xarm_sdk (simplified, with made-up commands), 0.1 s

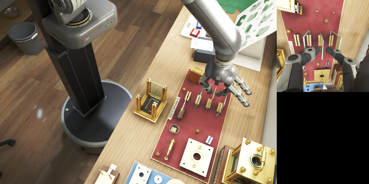R 695 183 127, 11 4 -99, 95 29 12, 17, tips 0 -21 175, 30 125 157, 0 19 178, -30 125 157. Base. Camera 799 -410 885, -38 41 -83, 75 66 -1
arm.set_servo_cartesian([694.5, 183.0, 127.2, 173.3, -0.1, 107.0])
arm.set_gripper_position(95)
arm.move_thumb(0.0, -21.5, 175.5)
arm.move_index(30.3, 124.6, 157.0)
arm.move_middle(0.0, 18.8, 177.8)
arm.move_ring(-30.3, 124.8, 156.7)
base.move(0.0, 0.0, 0.0)

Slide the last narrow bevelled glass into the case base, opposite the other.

arm.set_servo_cartesian([694.3, 182.6, 127.4, 173.2, -0.1, 107.0])
arm.set_gripper_position(90)
arm.move_thumb(0.0, -20.1, 175.5)
arm.move_index(30.3, 123.6, 157.5)
arm.move_middle(0.0, 16.8, 177.8)
arm.move_ring(-30.3, 125.3, 157.1)
base.move(-0.1, 0.0, 0.0)
